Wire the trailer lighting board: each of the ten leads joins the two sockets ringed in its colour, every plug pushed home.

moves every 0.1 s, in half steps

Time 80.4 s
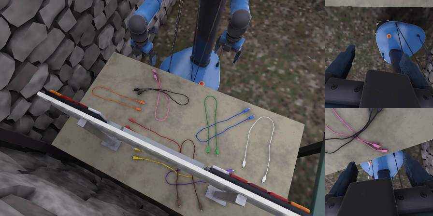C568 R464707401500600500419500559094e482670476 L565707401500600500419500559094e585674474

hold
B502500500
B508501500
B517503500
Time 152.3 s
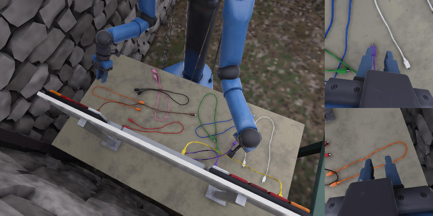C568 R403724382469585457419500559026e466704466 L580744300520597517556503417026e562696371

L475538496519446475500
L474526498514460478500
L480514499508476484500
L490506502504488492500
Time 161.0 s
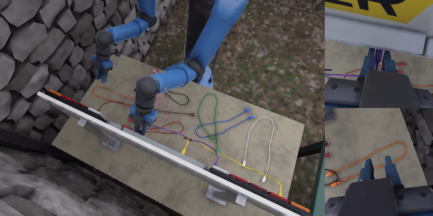C568 R403724382469585457419500559026e466704466 L463696301478586455410500544019e523690375

L506462513500500500507
L515436528498502501500
L522426545497506500500
L536476565498516494500
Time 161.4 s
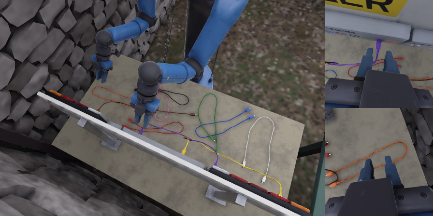C568 R403724382469585457419500559026e466704466 L466684307477586454411501546026e521689374

L547538577500524490500
L550576582504524488500
L550588578505522487500
L549590573507522485500
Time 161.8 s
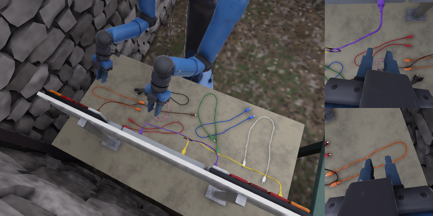C568 R403724382469585457419500559026e466704466 L476697324477588459421507560026e534698388

L547592570508522487500
L544596567508522487500
L542600563507520485500
L539602558506522488500
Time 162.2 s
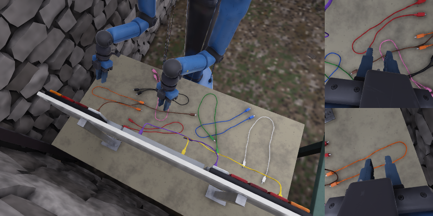C568 R403724382469585457419500559026e466704466 L487721340481593469434512574026e550704403

L535604553506524488500
L532608546507526485500
L521608534508530484500
L486594500507540485500
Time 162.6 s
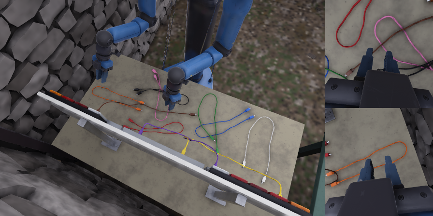C568 R403724382469585457419500559026e466704466 L492745349485596478454513588026e561704412

L446570465505546489500
L416538444502540496500
L399514437500534503500
L391500440499530508500
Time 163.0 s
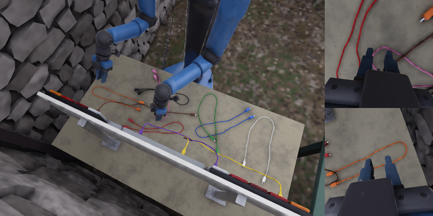C568 R403724382469585457419500559026e466704466 L473752337481597484482513598026e547703400

L389496446499530513500
L385498454503532518500
L384502460508536521500
L394506472514540527500
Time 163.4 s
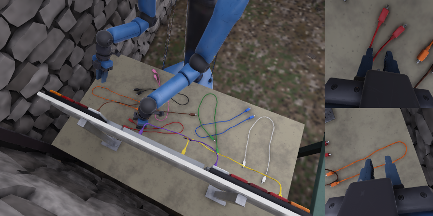C568 R403724382469585457419500559026e466704466 L448753327465594495507508599026e530696385

L412508483518542529500
L441504493516534523500
L467496499512522516500
L487494502
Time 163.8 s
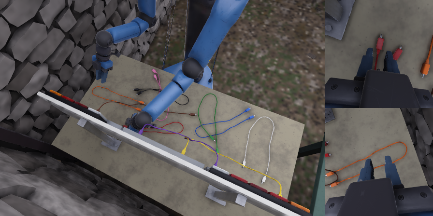C568 R403724382469585457419500559026e466704466 L437754326453587514528500596026e521688373

L497496500501502504500
L500498500
hold
hold
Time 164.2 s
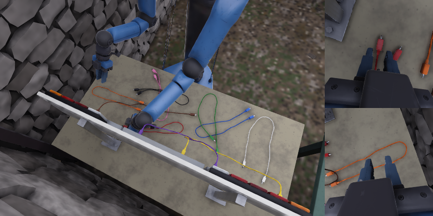C568 R403724382469585457419500559026e466704466 L437754326452587514528500596026e521688373

hold
hold
hold
hold
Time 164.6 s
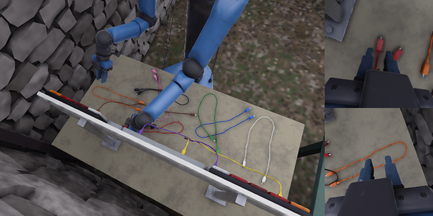C568 R403724382469585457419500559026e466704466 L437754326452587514528500596026e521688373

L491504504
L480508507500502500500
L480512507
L483514504
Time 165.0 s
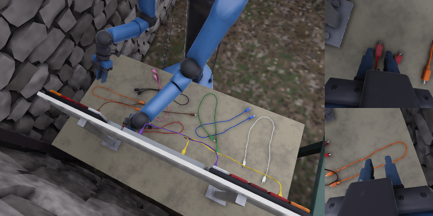C568 R403724382469585457419500559026e466704466 L433756327452587514529500596026e518686372

L491514504
L496510501500500500474
hold
hold
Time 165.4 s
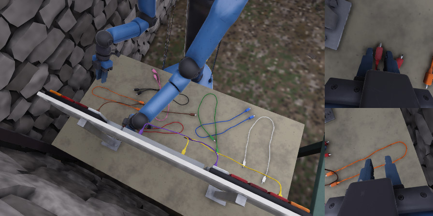C568 R403724382469585457419500559026e466704466 L432758327452587514529500596025e517685371

hold
hold
hold
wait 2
L510496508
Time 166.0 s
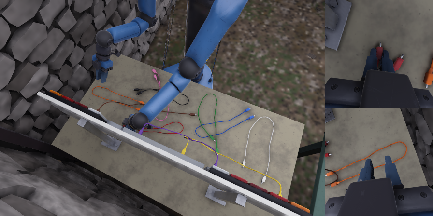C568 R403724382469585457419500559026e466704466 L432758327452587514529500596011e517685371

L522490517
L541480530
L560470543
L577464558500498500500
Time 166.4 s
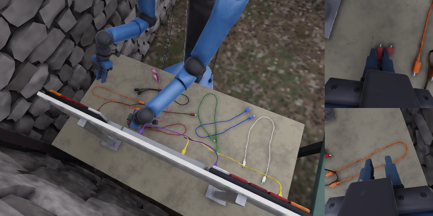C568 R403724382469585457419500559026e466704466 L441754333452587514529501596011e527693380

L587464564499494498500
L599478560497480495500
L607494552497464492500
L615500539499458491500
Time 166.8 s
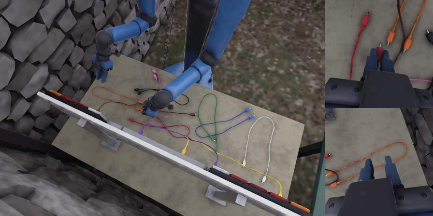C568 R403724382469585457419500559026e466704466 L462749346454588505514502599011e547703399

L621498522500456493500
L623488509501456494500
L623478497504456495500
L615462483504456495500
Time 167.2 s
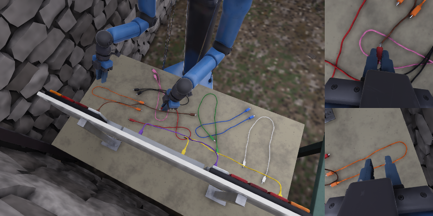C568 R403724382469585457419500559026e466704466 L489746349458590491481501598011e563704416

L606446470502456496500
L591432453500458497500
L576422437499460498500
L562418425497464500500
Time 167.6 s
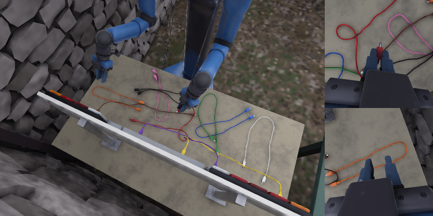C568 R403724382469585457419500559026e466704466 L507734341463591481455501589011e563704420

L553418416494466502500
L548418412495466503500
L543418408495468503500
L536420406495470503500
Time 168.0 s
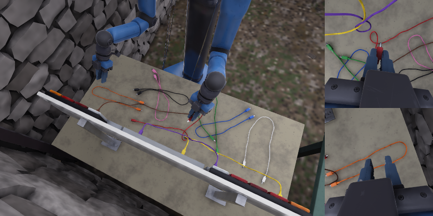C568 R403724382469585457419500559026e466704466 L519714321468589468432502573011e557704405

L533422404493470505500
L527428400495470503500
L521436395495472503500
L509452391498472504500
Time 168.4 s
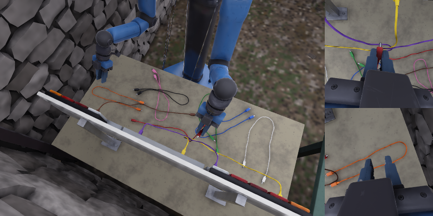C568 R403724382469585457419500559026e466704466 L526698299474587458417502556011e553700382

L497470395498476504500
L488488420500484503500
L485502452501490502500
L491504480
